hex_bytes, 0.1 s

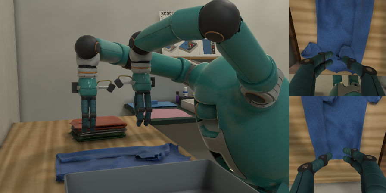R -173 226 947, -2 100 -1, 28 -1 -96, 26, tips 0 -22 145, 12 21 146, -12 21 146. L -11 213 975, 0 100 0, -26 0 97, 23, tips 0 21 145, 12 -19 146, -12 -19 147. Base. Camera 357, 0 14 99, 100 0 0

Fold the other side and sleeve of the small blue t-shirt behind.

800800800800800800CA6800800800800800800800800800800800800800800800D248008008008008008008008008008088B1801
